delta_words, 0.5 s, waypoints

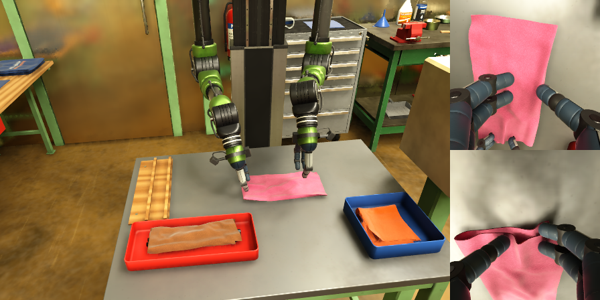R 40 692 872, 24 97 3, -7 -2 100, 31, tips 0 -25 145, 12 23 145, -12 22 146. L 221 623 842, 0 100 0, 5 0 -100, 25, tips 0 21 146, 12 -20 147, -12 -20 147. Base. Camera 1560, -2 54 84, 100 4 0

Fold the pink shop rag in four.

R right 1 near 5 tipaway 0 open 32t500484501i500523501m500519500 L right 0 close 1t500500500i500500500m500499500 B500500500
